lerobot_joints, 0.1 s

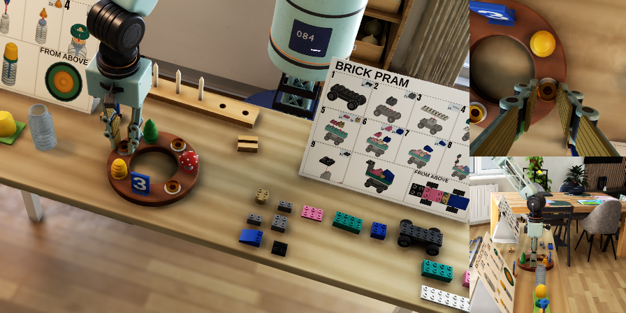R joints 23 48 88 0 44 -23, 831 -342 55, 0 0 -100, 0 -100 0, 30. Torso joints 154. Camera 1690 69 1123, -64 -10 -76, -27 96 10
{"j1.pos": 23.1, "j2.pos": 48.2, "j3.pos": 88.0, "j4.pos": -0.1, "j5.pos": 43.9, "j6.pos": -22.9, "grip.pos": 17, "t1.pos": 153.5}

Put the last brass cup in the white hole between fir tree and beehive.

{"j1.pos": 23.1, "j2.pos": 48.4, "j3.pos": 88.2, "j4.pos": -0.1, "j5.pos": 43.4, "j6.pos": -22.9, "grip.pos": 15, "t1.pos": 153.5}
